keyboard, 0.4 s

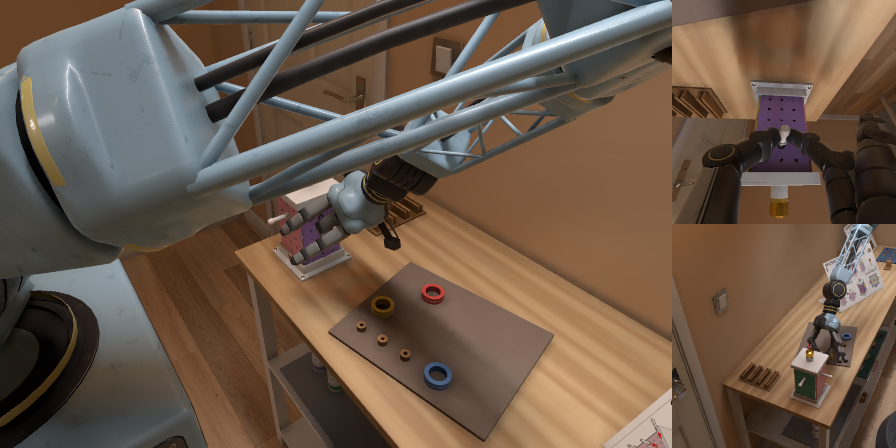R -16 511 727, -41 76 50, -80 -4 -60, 4, tips 0 -15 175, 30 105 172, 0 12 177, -30 94 177. Base. Camera 1474, -2 57 82, 100 3 0

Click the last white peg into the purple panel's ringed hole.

> a4 w8 x4
